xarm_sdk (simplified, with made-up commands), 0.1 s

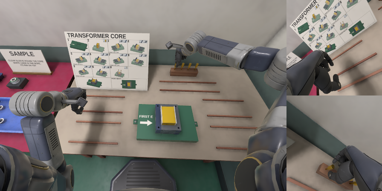R 689 -204 97, 0 2 -100, 100 -5 0, 16, tips 15 25 124, 15 68 125, 6 44 74, -10 40 66, -21 39 59. L 382 269 114, 0 1 -100, -100 0 0, 16, tips 17 -25 106, 17 -69 107, 6 -43 74, -10 -40 66, -21 -39 60. Base. Head 0 55. Camera 106 0 590, 57 0 -82, 0 -100 0
right.set_servo_cartesian([689.1, -203.9, 96.8, -180.0, -1.3, 87.4])
right.set_gripper_position(140)
right.move_thumb(14.8, 25.1, 124.4)
right.move_index(15.2, 68.1, 125.4)
right.move_middle(6.3, 43.7, 74.1)
right.move_ring(-9.8, 40.1, 65.9)
right.move_little(-21.3, 39.0, 59.5)
left.set_servo_cartesian([382.2, 269.4, 113.5, -179.7, 0.3, -89.8])
left.set_gripper_position(140)
left.move_thumb(17.1, -25.3, 106.5)
left.move_index(17.0, -69.1, 107.4)
left.move_middle(6.3, -43.1, 74.2)
left.move_ring(-10.1, -40.0, 66.0)
left.move_little(-21.1, -39.2, 59.5)
base.move(0.0, 0.0, 0.0)
head.move(-0.1, 55.1)

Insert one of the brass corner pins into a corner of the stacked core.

right.set_servo_cartesian([689.2, -203.9, 91.3, -180.0, -1.3, 87.3])
right.set_gripper_position(142)
right.move_thumb(14.6, 24.9, 124.8)
right.move_index(14.9, 68.4, 125.6)
right.move_middle(6.6, 43.8, 73.7)
right.move_ring(-9.9, 40.2, 65.4)
right.move_little(-21.2, 39.1, 59.5)
left.set_servo_cartesian([382.2, 269.4, 113.6, -179.7, 0.4, -89.8])
left.set_gripper_position(145)
left.move_thumb(17.1, -25.2, 106.5)
left.move_index(16.9, -69.0, 107.3)
left.move_middle(6.3, -43.1, 74.3)
left.move_ring(-10.2, -40.2, 65.6)
left.move_little(-20.7, -39.2, 59.6)
base.move(-0.1, -0.2, 0.0)
